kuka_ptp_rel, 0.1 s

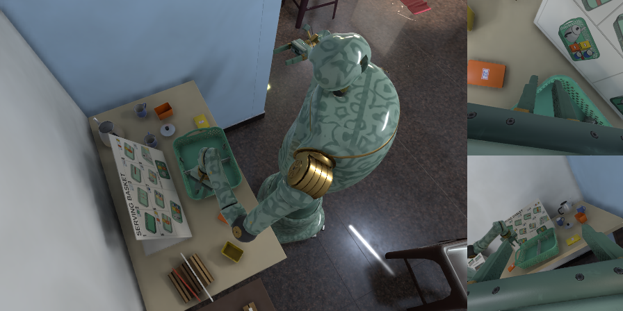R joints -43 25 49 123 -71 75 -82, 269 -371 330, 73 68 -7, 62 -71 -34, 110. L joints 27 32 -44 106 77 -149 -2, 403 283 127, 10 43 -90, 98 -22 0, 24. Torso joints 431. Base. Camera 134 611 1310, 15 -41 -90, -94 -35 0

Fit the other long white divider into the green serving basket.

R: PTP_REL {A1 -0.03, A2 0.02, A3 0.17, A4 0.17, A5 0.05, A6 -0.03, A7 0.19}
L: PTP_REL {A1 0.82, A2 3.49, A3 -1.03, A4 0.31, A5 2.96, A6 1.23, A7 3.52}
SET_torso({t1 -1.1})
